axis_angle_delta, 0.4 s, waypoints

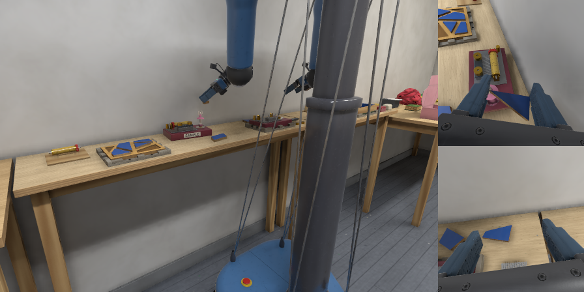R 414 -466 171, 82 5 -57, 6 -100 -1, 94. L 492 92 161, 30 72 -62, 90 -42 -6, 62. Base. Camera -558 758 325, 77 -56 -31, -59 -81 0

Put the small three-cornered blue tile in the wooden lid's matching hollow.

right position: 0.0 0.0 0.0; rotation: -0.85 0.38 -0.37 0.1
left position: -2.0 14.9 0.5; rotation: -0.04 0.00 1.00 15.3; gripper: 5.2
